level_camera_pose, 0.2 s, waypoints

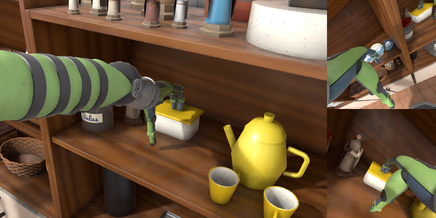R 24 356 617, 23 92 31, 47 -38 80, 108, tips 15 -20 143, 23 103 143, 6 103 143. L -440 285 587, 0 100 0, -52 0 -86, 118, tips 15 27 141, 23 -110 144, 6 -110 144. Camera 408, 3 46 89, 100 -6 0
R506589404523592531547462580108t500500500i500500500m500500500 L390571397500600500448500414118t500500500i500500500m500500500

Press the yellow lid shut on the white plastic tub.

R506593404521594527548466581106i501498500m501497501
